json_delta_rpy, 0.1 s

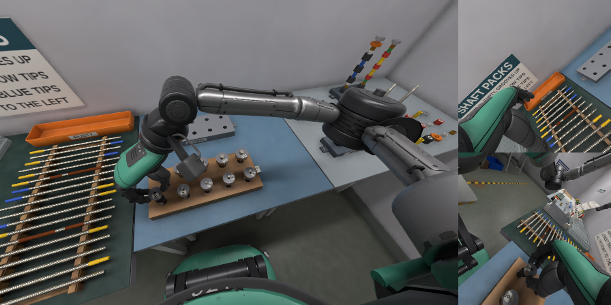R 320 114 89, -1 1 -100, -29 96 1, 20, tips 15 28 124, 25 64 126, 6 62 125, -10 42 56, -22 42 51. L 408 386 246, 0 0 -100, -100 0 0, 96, tips 15 12 123, 21 -106 124, 4 -106 125, -13 -107 122, -28 -104 102. Camera 165 -15 421, 57 -14 -81, -18 -98 4

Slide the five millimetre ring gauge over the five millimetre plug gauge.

{"right": {"grip": 0.06, "ring": {"ring_x": -0.9, "ring_y": 0.9, "ring_z": 0.1}}}
